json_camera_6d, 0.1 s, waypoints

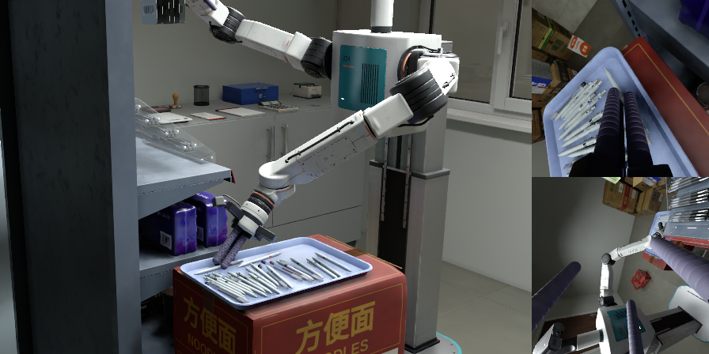R -191 -509 2002, 44 57 -69, -87 46 -17, 116. L -108 201 1686, -56 79 -26, -29 11 95, 11. Camera 1436, 2 -97 -25
{"right": {"position": [-0.191, -0.509, 2.002], "rotation": [-0.220, -0.679, -0.701, -0.873, 0.458, -0.170], "gripper": 0.116}, "left": {"position": [-0.108, 0.201, 1.686], "rotation": [-0.781, -0.603, -0.165, -0.287, 0.112, 0.951], "gripper": 0.011}}

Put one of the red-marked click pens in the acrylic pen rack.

{"right": {"position": [-0.190, -0.509, 2.002], "rotation": [-0.219, -0.679, -0.701, -0.873, 0.457, -0.170], "gripper": 0.116}, "left": {"position": [-0.108, 0.204, 1.687], "rotation": [-0.780, -0.603, -0.166, -0.288, 0.111, 0.951], "gripper": 0.011}}
